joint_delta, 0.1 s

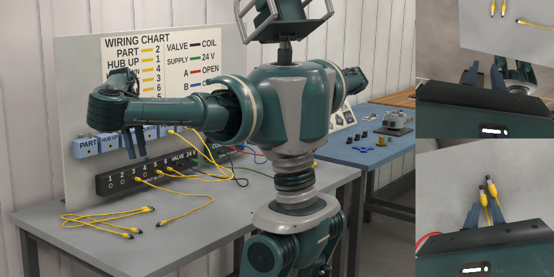R joints 74 83 -112 79 -103 52 -88, 346 -629 16, 2 -26 -96, -100 -8 0, 26. L joints 116 75 -107 125 -68 103 -129, 296 311 278, -26 0 -96, 0 -100 0, 27. Torso joints 493. Base. Camera -870 1281 723, 66 -71 -26, -73 -68 -1

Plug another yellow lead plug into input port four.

R537493453475523487477500 L499500499500499499500500 B500500500
